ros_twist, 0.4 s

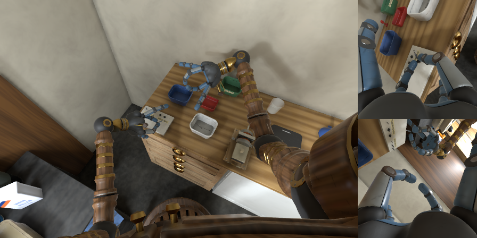R 672 -177 259, -2 93 -37, -1 37 93, 15, tips 0 -17 163, 147 0 157, 0 17 163, -146 0 157. L 600 -1 85, 24 -77 -59, -95 -31 1, 8, tips 0 15 179, 123 0 173, 0 -13 179, -123 0 173. Base. Head -13 58. Camera 103 -17 911, 51 -11 -85, -22 -98 0

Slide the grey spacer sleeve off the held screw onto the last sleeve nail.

right_twist: {linear: {x: 0.000, y: 0.059, z: -0.023}, angular: {x: 0.00, y: 0.00, z: 0.00}}
right_gripper: {position: 0.015}
right_thumb: {thumb_x: 0.000, thumb_y: 0.000, thumb_z: 0.000}
right_index: {index_x: 0.000, index_y: 0.000, index_z: 0.000}
right_middle: {middle_x: 0.000, middle_y: 0.000, middle_z: 0.000}
right_ring: {ring_x: 0.000, ring_y: 0.000, ring_z: 0.000}
left_twist: {linear: {x: 0.069, y: -0.012, z: 0.210}, angular: {x: -0.66, y: -0.13, z: -0.40}}
left_gripper: {position: 0.000}
left_thumb: {thumb_x: 0.000, thumb_y: -0.007, thumb_z: -0.004}
left_index: {index_x: -0.018, index_y: 0.000, index_z: 0.009}
left_middle: {middle_x: 0.000, middle_y: 0.015, middle_z: -0.010}
left_ring: {ring_x: 0.018, ring_y: 0.000, ring_z: 0.009}
cmd_vel: {linear: {x: 0.000, y: 0.000}, angular: {z: 0.000}}
head: {pan: 0.00, tilt: 0.00}
